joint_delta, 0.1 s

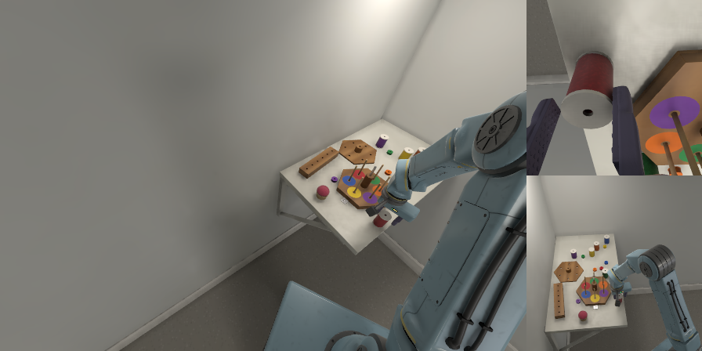R joints -2 31 -1 119 -8 34 13, 498 14 56, 1 0 -100, 35 94 1, 46. Torso joints 522. Base. Camera 10 218 656, 59 28 -76, 43 -90 0

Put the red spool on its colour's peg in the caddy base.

R500500500500500500500464 B500500500
